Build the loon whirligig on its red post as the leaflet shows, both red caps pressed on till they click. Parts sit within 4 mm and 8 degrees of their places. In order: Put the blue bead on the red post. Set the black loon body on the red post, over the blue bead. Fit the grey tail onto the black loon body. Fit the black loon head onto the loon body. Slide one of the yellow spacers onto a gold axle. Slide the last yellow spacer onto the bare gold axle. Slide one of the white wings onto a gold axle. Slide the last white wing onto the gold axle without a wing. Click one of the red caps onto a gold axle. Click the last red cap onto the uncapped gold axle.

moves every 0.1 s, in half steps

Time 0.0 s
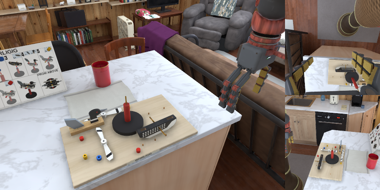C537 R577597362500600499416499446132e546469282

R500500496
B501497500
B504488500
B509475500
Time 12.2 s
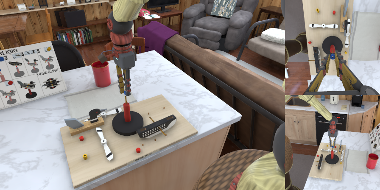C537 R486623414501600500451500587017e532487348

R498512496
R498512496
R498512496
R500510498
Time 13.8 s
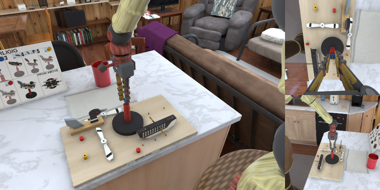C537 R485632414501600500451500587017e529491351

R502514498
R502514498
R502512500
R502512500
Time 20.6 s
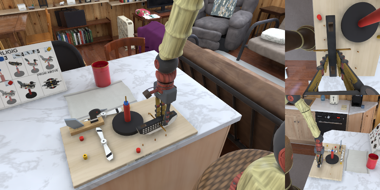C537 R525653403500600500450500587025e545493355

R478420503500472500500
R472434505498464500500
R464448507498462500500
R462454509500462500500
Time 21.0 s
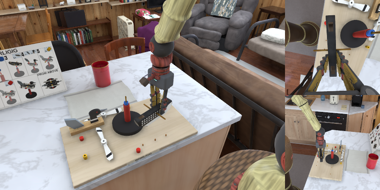C537 R520639404500600500434500575025e545486348

R458458507500462500500
R458460507500462502500
R456462507500462502500
R456464509500462502500
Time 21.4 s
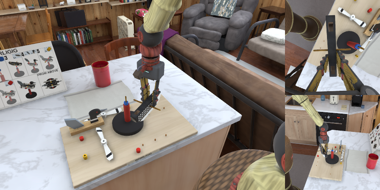C537 R510629406500600500414500551025e543483345

R456466507500462500500
R456466507500464500500
R456464509500464500500
R458464509500462502500
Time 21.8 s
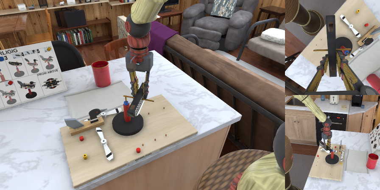C537 R500622408501600500404501526025e540482343

R456464509500462502500
R458464507500462500500
R456464509500462500500
R456464509500462502500
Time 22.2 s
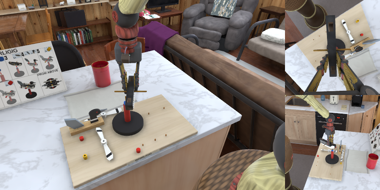C537 R490615410500600500400500499025e537481342

R458468507500462502500
R462472509500462500500
R464478509500462500500
R468488509500464500500
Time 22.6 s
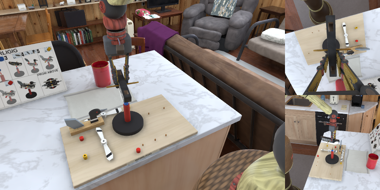C537 R481609412500600500404500472025e534481342

R472498509500464502500
R478508507500464502500
R484518508500466502500
R488524506500472500500
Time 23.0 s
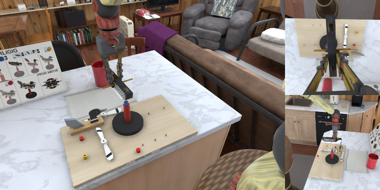C537 R476610414500600500414500448025e530484344

R494528504500484500500
R498526500500492500500
R502520500
R502510500
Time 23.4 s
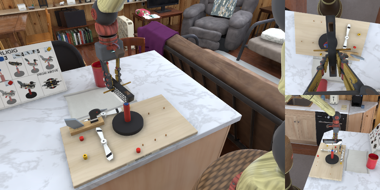C537 R474615415500600500419500441025e528487347

R504506500
hold
hold
hold
R504502500
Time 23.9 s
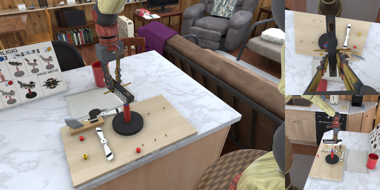C537 R474616415500600500419500441025e528487347

R508502502
R512504504
R514502506
R514504506
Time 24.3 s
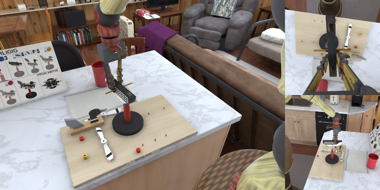C537 R476617416500600500419500441025e528487348

R512504504
R512504504502500500500
R512502504
R512502506
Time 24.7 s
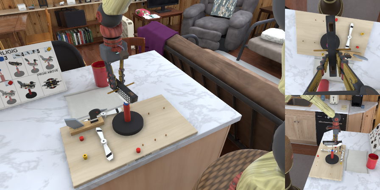C537 R478617417500600501419500441025e529487348

R512504506
R512506506
R512504506
R512504506
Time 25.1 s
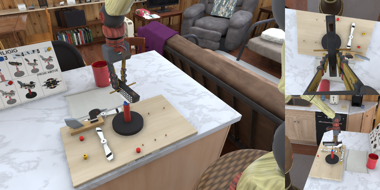C537 R479618419500600501419500441025e530488349

R512504504
R510506502
R508508500
R506512500
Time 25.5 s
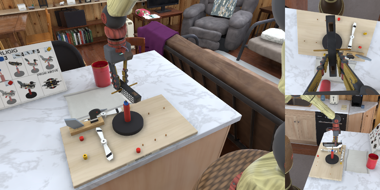C537 R481620419500600501419500441025e530488350

R504514500
R502514498
R502512498
R504510498
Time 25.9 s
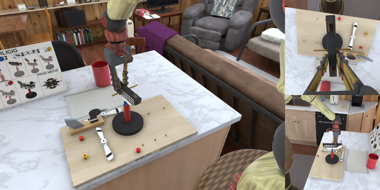C537 R481622420500600501419500441025e529489351

R504510498
R504512498500500500500
R504512498
R504512498
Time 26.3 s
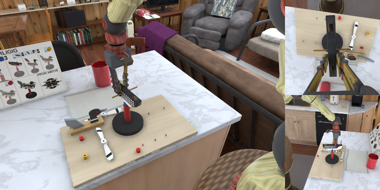C537 R481624419500600501419501441025e529490351

R504512498
R504512498
R504512498
R504508498
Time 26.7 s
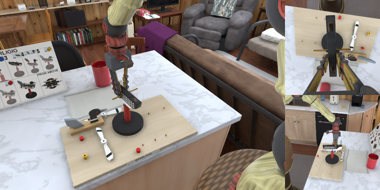C537 R481627420500600501419501441025e528492352

hold
R504502498
hold
hold
R504502498500500500516
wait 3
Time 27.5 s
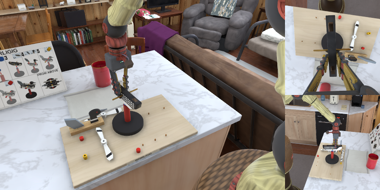C537 R481627419500600501419501441027e528492352

hold
hold
hold
hold
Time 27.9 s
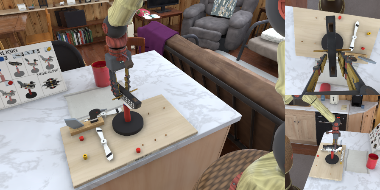C537 R481627419500600501419501441041e528492352

R502486500
R502462500
R498436496500504502490
R492424492500512502500
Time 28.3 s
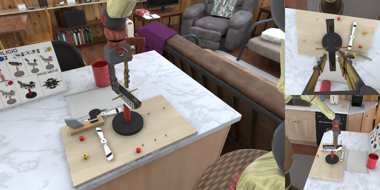C537 R480618419499600501418500443041e530489350

R482436488500522500500
R472468485500530500500
R466496487498536500500
R462512489498538500500
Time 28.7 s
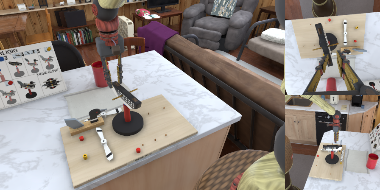C537 R474612417500600501407500462031e529486346

R462518489500538500500
R464522485500538502500
R464522485500538502500
R464524487500538502500
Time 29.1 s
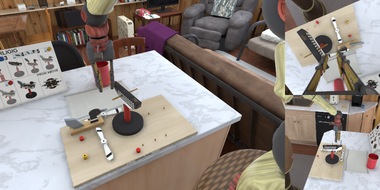C537 R465616414500600501401500489031e524489347

R462526487500538502500
R460526487500538502500
R462524487500538502500
R462524487500538502500
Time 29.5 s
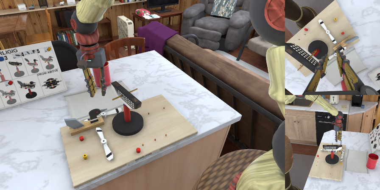C537 R456622412500600501401500517031e518494348

R462522489500538502500
R462524487500538502500
R462524487500538502500
R462524487500538500500
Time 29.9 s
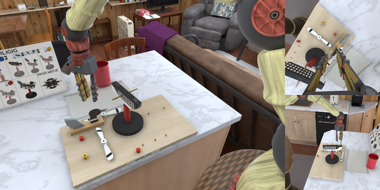C537 R448627410500600500410500543031e512498348

R462524489500538502500
R462524487500538502500
R464524487500538502500
R462522487500538502500
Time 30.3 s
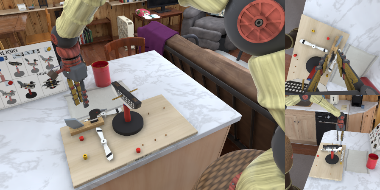C537 R439631407500600500425500566031e506504349

R462524487500538502500
R462524487500538502500
R466522489500536502500
R470518489500532502500
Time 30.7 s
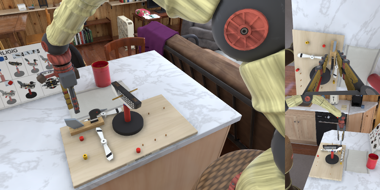C537 R431636405500600500445500583031e501509349

R478514491500524502500
R486510494500516500500
R492506496500510500500
R496502498500506502500
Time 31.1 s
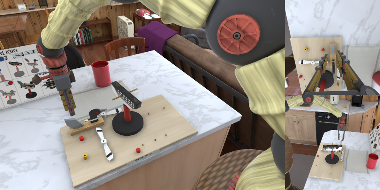C537 R428638404500600500455500589031e498512349

R500504498
hold
R502502498500500500500
R504500498
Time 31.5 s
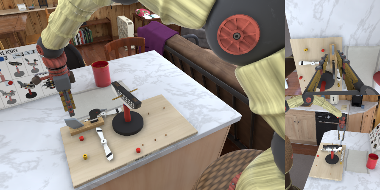C537 R427638404500600500455500589031e498513349

hold
hold
hold
R504500500
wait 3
R504518502
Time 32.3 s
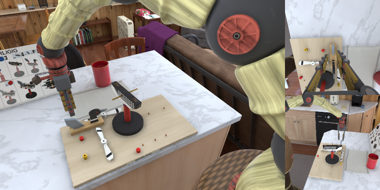C537 R428638404500600500455500589031e498513349

R504538504
R504554504
R500554504
R502554500
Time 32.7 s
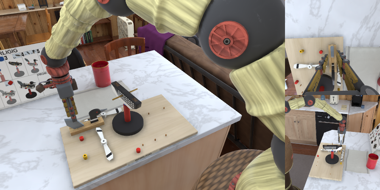C537 R427649405500600500455500589031e496519351

R504552498
R504544498
R502532500
R504518500
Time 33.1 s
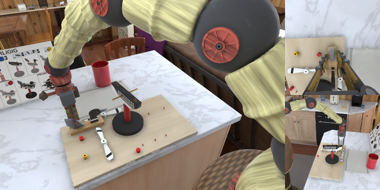C537 R427657405500600500455500589031e494524353

R504506498
hold
R502498498500502500469
hold
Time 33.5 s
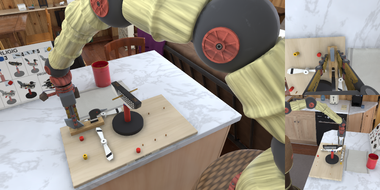C537 R428657405500600500456500590031e494525353

hold
hold
hold
hold
